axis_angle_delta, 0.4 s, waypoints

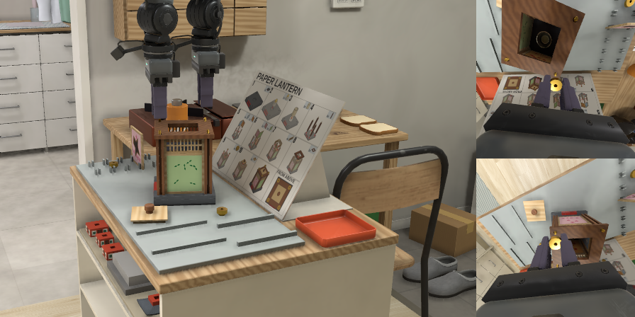R 308 6 995, 0 0 -100, 21 98 0, 22. L 449 72 994, 0 0 -100, 21 98 0, 22. Base. Camera -182 -1397 1362, 42 85 -31, 90 -44 2

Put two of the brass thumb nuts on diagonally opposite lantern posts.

right position: 0.0 0.0 -0.8; rotation: -0.11 -0.18 -0.98 0.1; gripper: 0.0
left position: 0.0 0.0 -0.8; rotation: 0.15 0.24 -0.96 0.1; gripper: 0.0
base: 0.0 0.0 0.0
